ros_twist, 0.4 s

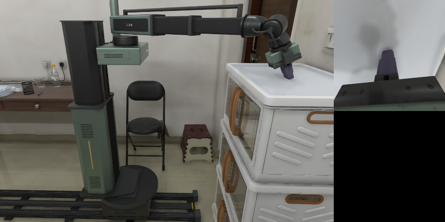R 751 -484 1162, 43 1 -90, 90 2 43, 0. Base. Camera 346 -1306 1344, -4 93 -38, 100 5 0

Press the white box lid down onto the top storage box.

twist: {linear: {x: -0.019, y: -0.003, z: 0.035}, angular: {x: -0.02, y: -0.39, z: -0.02}}
gripper: {position: 0.000}
cmd_vel: {linear: {x: 0.000, y: 0.000}, angular: {z: 0.000}}
